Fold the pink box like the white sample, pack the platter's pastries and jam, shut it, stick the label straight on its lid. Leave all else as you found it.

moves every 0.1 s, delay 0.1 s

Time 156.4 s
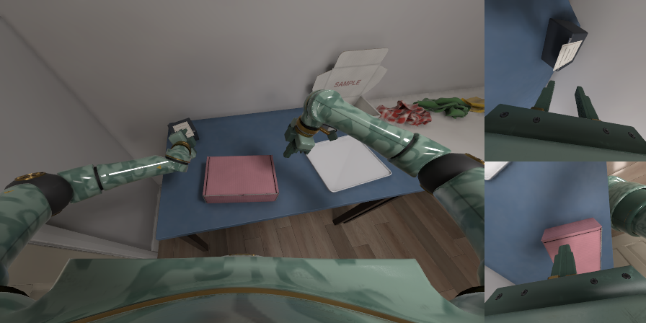C555 R540621339479598499503500400000e604570290 L440632374488535593470409530040e396579282 E500555

L499512501511505514500
L500508500
R500499500 L500504499
L499500499500500500500
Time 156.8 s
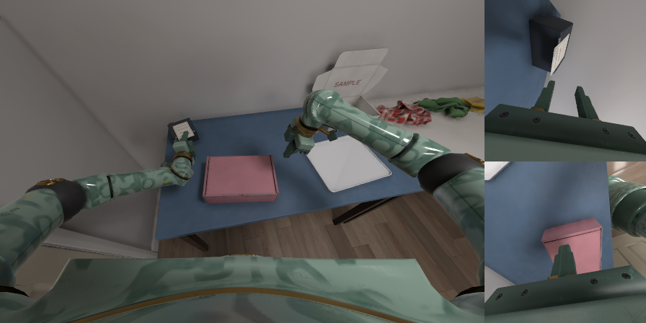C555 R540621339480598499503500400000e603570289 L439635375490519598490402518040e400584281 E500555

hold
L499501500500500500495
L497513502501500501500
R500500499 L495524505503500502491
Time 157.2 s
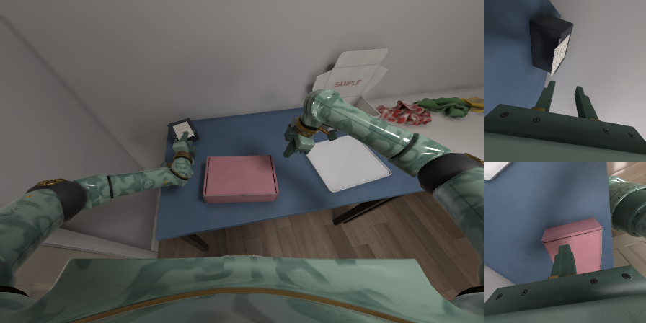C555 R540621339480598499503500400000e603570290 L439636375490519598490402518035e400584281 E500555

L491524512503500502500
L488517519503500501500
L487508522
L488502520500500500494
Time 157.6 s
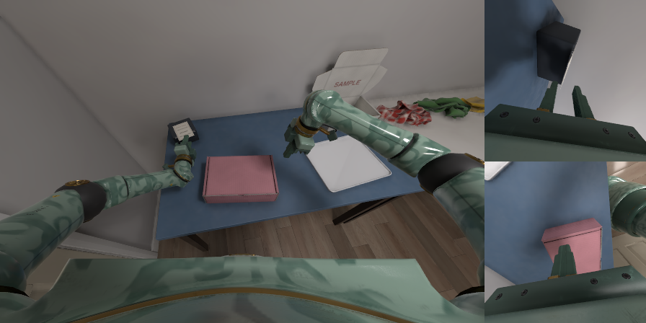C555 R540621339480598499503500400000e603570289 L435645381490514598492401513030e409588283 E500555

L491500515
L494499509
L498499504
hold
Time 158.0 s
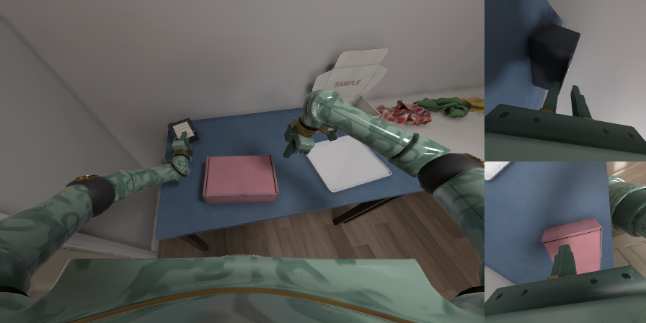C555 R540621339480598499503500400000e603570289 L431645387490514598492401514024e413588285 E500555

hold
L499500499500499500476
hold
L500500500
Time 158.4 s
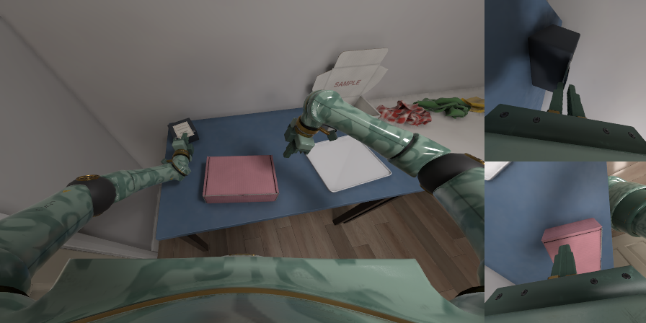C555 R540621339480598499503500400000e603570289 L431645387489515598492401514000e413588286 E500555

hold
hold
L500499500
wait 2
L503498494
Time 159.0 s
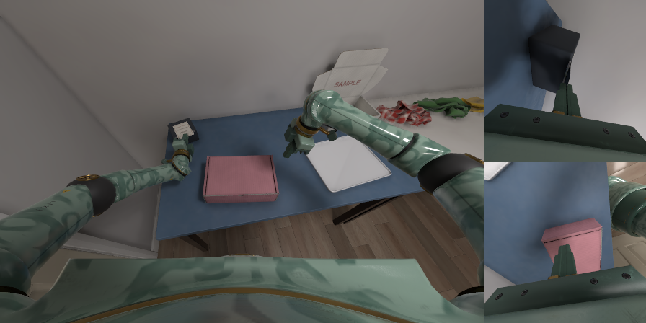C555 R540621339480598499503500400000e603570289 L431645387489515598493401514000e413588286 E500555

L508495486e488498496
L515491473
L518483466
L516472471
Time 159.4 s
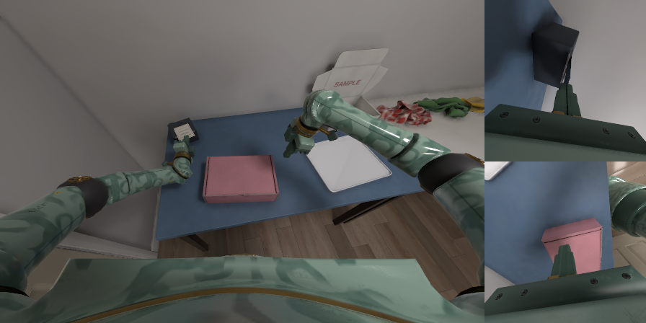C555 R540621339480598499503500400000e603570289 L435643381489515598492401514000e408587283 E500555

L512462480
L510456487e478485496
L511457488501501501500e482485498
L520470481501503501500e490493497
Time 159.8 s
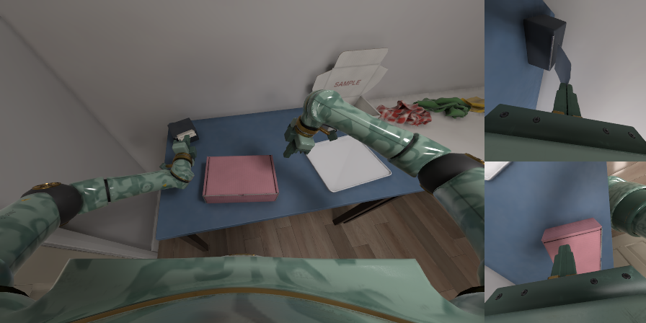C555 R540621339480598499503500400000e603570289 L441629371489515598492401514000e398584279 E500555

L530485472501506500500
L537495468501509500500
L539500467502511501500
L539501467502513501500
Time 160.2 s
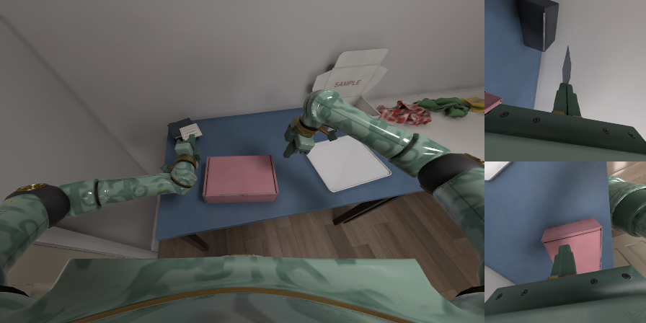C555 R540621339480598499503500400000e603570290 L452621361497514599493401514000e395583277 E500555

L539502467502513500500e503505498
L539501467502513500500e505504500
L539501466502513501500e506506500
L539502466502513501500e507507499
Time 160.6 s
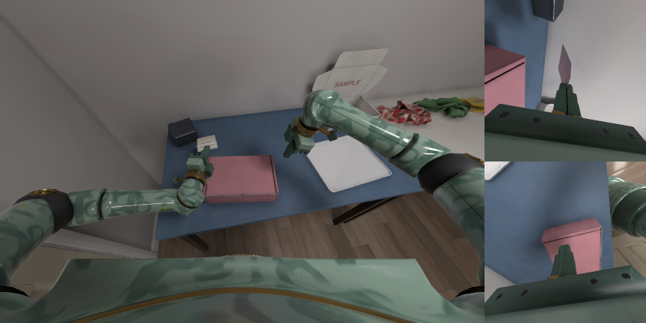C555 R540621339480598499503500400000e603570289 L469622346515512598496401513000e397586276 E500555

L539502466502513500500e509508500
L538503467501511500500e513510499
L537506468501508500500e518514498
L534517476e525519497
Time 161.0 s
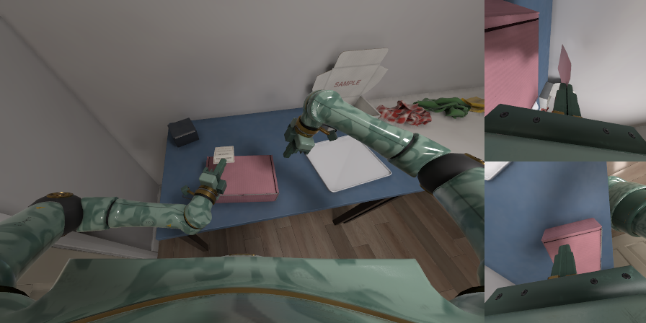C555 R540621339480598499503500400000e603570290 L486623332533510594499401511000e401590275 E500555

L528526486500501500500
L517519494
L506507498
L500501499
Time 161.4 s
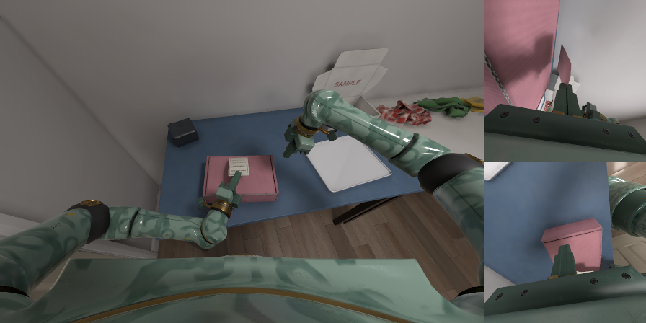C555 R540621339480598499503500400000e603570289 L497630325536509593500400510000e411597274 E500555

hold
hold
hold
R481502503 L500508497498500500500
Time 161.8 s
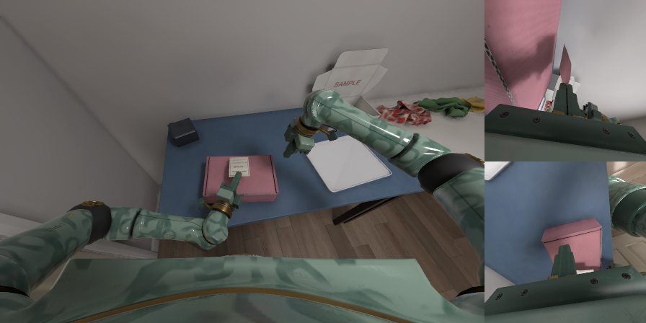C555 R540621339480598499503500400000e603570290 L498631325536509593500401510000e411597273 E500555

R461505506 L501516494496500500500
R451506508 L501517494495500500500
R452506508 L500514496495500500500
R453505507 L500512498495500500500
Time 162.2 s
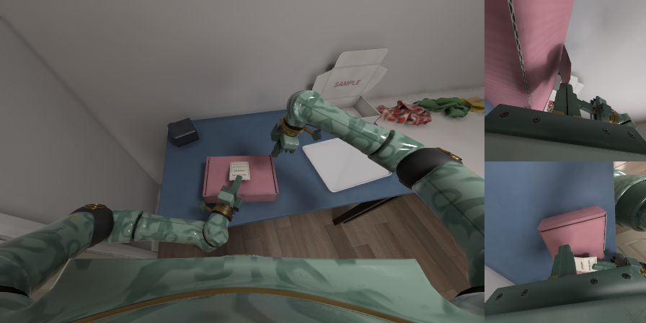C555 R527623341480598499503500400000e593572295 L498636323536514592500401515000e412599272 E500555

R454506507 L500510498496500500500
R456513506 L500506499497500500500
R460521505
R469531503
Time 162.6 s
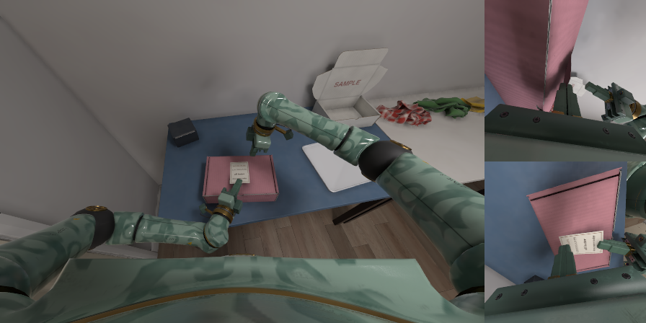C555 R507627344480598499503499400000e575574301 L498640322536519591499402521000e413599271 E500555

R479538501
R490531499
R497520499
R500512500
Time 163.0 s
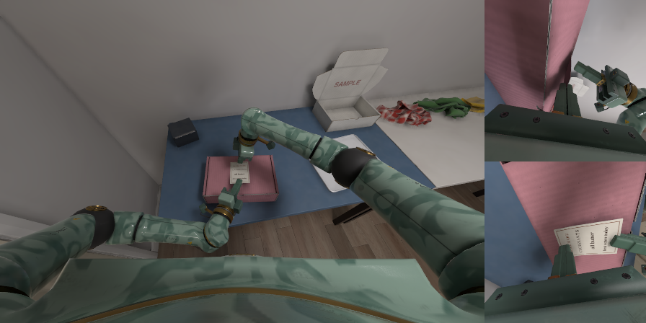C555 R497640345480598499503499400000e563579299 L498640322536520591499402521000e413599271 E500555

R501509500
R501505500
hold
hold
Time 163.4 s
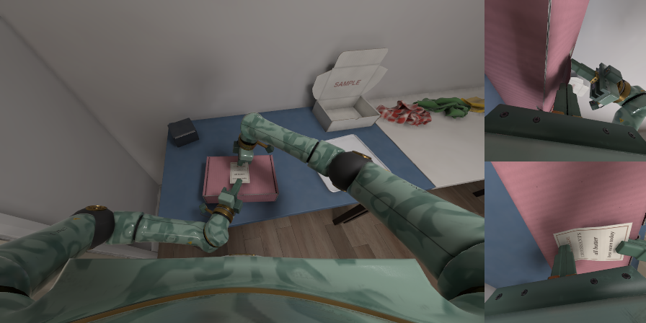C555 R497644345479598499503500400000e562580298 L498640322536520591500402521000e413599272 E500555

L500497499500500499514
L500495496
L500495481e497502494
L498495465500500500500e494505487
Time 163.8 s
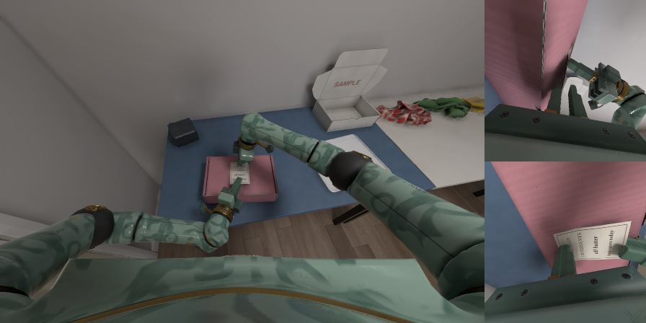C555 R497644345480598499503500400000e562580298 L498639322536519591499402521014e412599271 E500555

L479490470499497500500e479500484
L458485486498494500500e465490485
L448484497497493499500e458482486
L446485501497493499518e458477487
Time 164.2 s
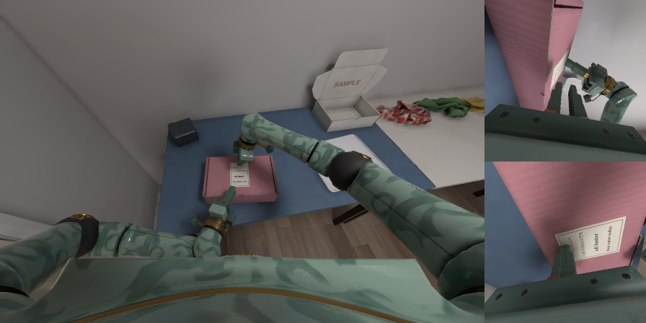C555 R497644345479598499503500400000e562580298 L489635311532521592498403523014e404598266 E500555

L445487506497493499500e460474489
L445488510497493499533e462471490
L446489512497493499500e465469489
L447489512497493500518e468467488
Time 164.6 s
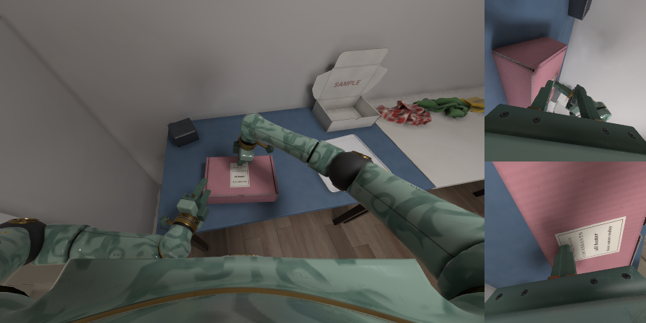C555 R497644345479598499503500400000e562580298 L466630313523526594494404528052e387587261 E500555

L446489512497493500500e471466487
L450491511497493499500e475468487
R501497500 L469494507498495499500
R501493497 L489497503499498500500
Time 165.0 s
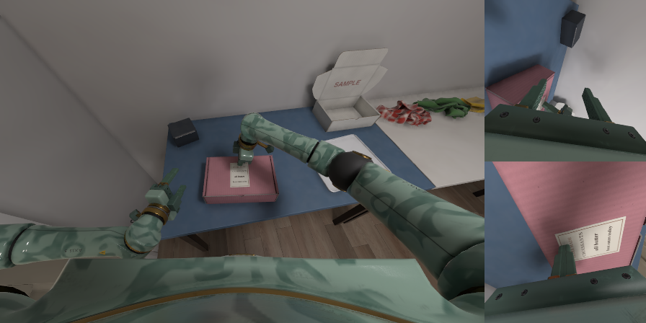C555 R497644345480598499503500400000e562580298 L443625318514531594491406532070e374573255 E500555

R501493486
R501498476
R501505481
R500510492
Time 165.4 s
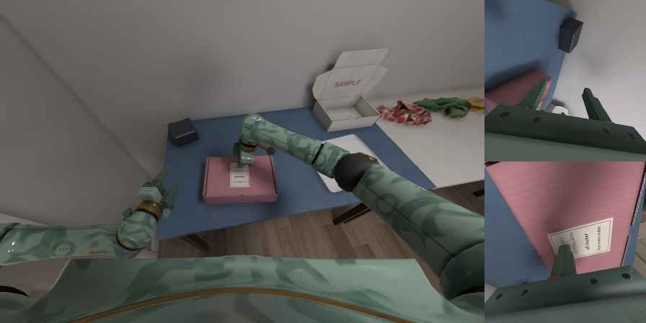C555 R498642340480598500503500400000e567581297 L440625319512532594490406533070e373571254 E500555

hold
hold
R500497500
R500493498
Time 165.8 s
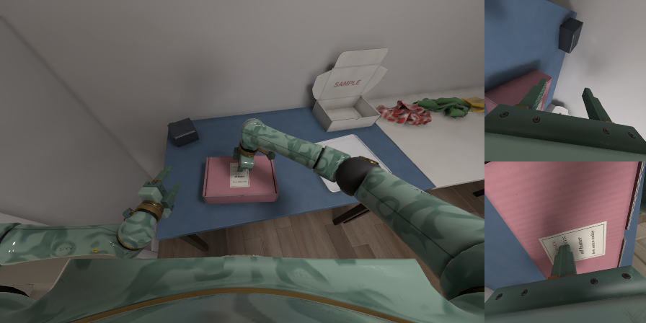C555 R498644338480598500503500400000e567583296 L441625319512532594490406533070e373571254 E500555

R500493487
R501498476
R501505481
R500510492
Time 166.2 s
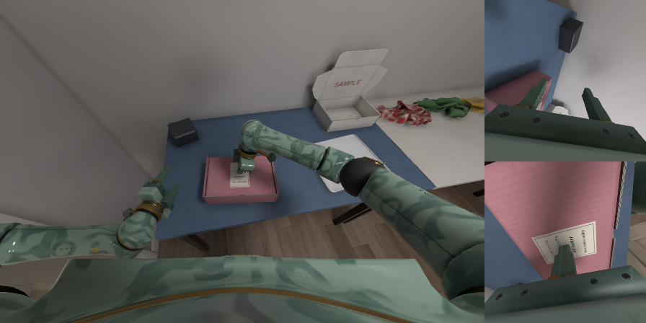C555 R498642332480598500503500400000e571583295 L441625318512532594490406533070e373571254 E500555

hold
hold
R500497500
R500493498
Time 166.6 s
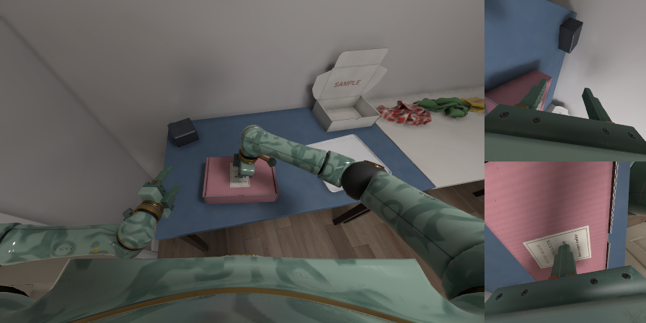C555 R498644331480598499503500400000e571584295 L441625319512532594490406533070e373571254 E500555

R500493487500500501500
R501498476
R501505481
R500510492
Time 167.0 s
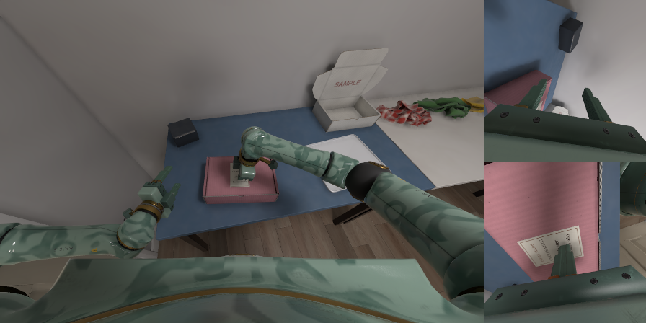C555 R498642325479598499503500400000e574585293 L441625319512532594490406533070e373571254 E500555

hold
hold
hold
R500481500
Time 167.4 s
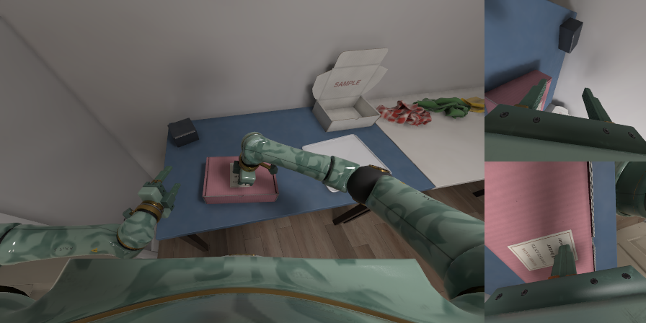C555 R498644323479598499503500400000e574586293 L441625319512532594490406533070e373571254 E500555

R503461501500500500510e506486509
R513455503500500500507
R524461504500500500515
R537472506
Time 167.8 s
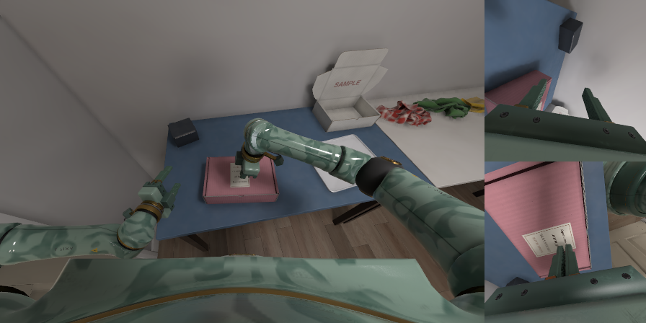C555 R502630324479598500503500400006e578581295 L441625319512532594490406533070e373571254 E500555

R545481508499500500526
R549486509
R549487509500500500521
R549488508
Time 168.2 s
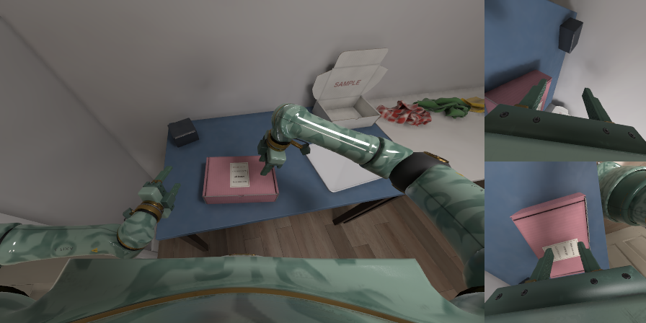C555 R521622328479598499503500400061e593575294 L441625319512532594490406533070e373571254 E500555

R548488508500500500521
R548488508
R545489508
R529493505
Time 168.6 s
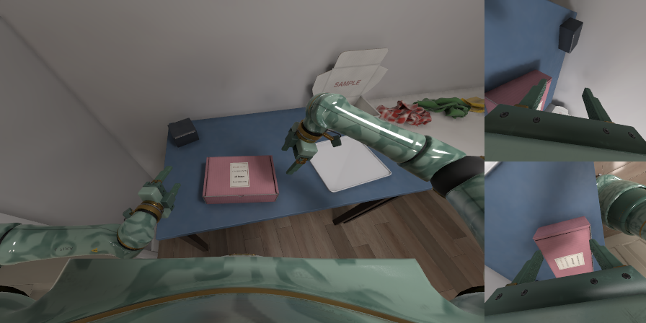C555 R541617331478598500503500400089e607569287 L441625319512532594490406533070e373571254 E500555

hold
hold
hold
hold
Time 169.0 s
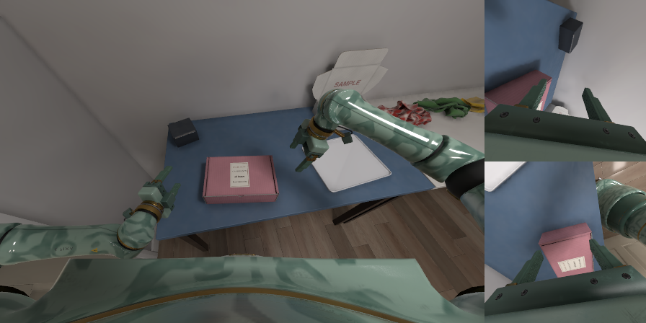C555 R546616332479598500503500400089e612567285 L441625319512532594490406533070e373571254 E500555

hold
hold
hold
hold
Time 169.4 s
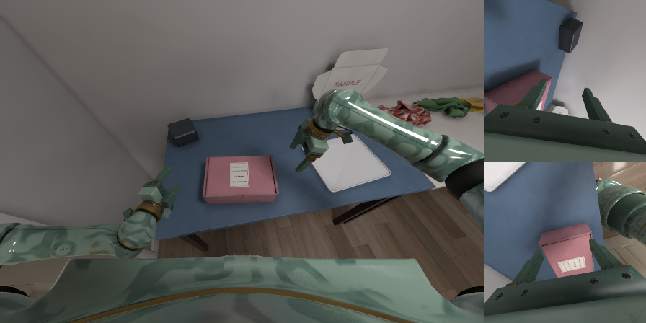C555 R546616332479598500503500400089e611567285 L441625319512532594490406533070e373571254 E500555

hold
hold
hold
hold
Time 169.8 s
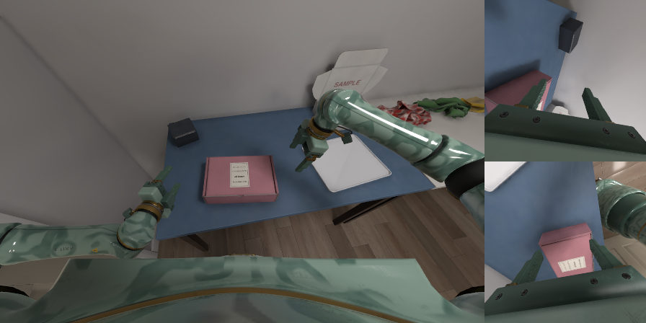C555 R546616332479598500503500400089e611567285 L441625319512532594490406533070e373571254 E500555

done
